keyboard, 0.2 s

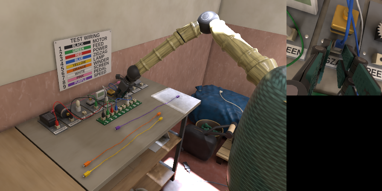R -103 735 1271, -40 86 31, 62 0 79, 21. Base. Camera 773, 4 50 87, 100 -7 0

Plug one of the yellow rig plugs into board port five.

> d5 r15 s4
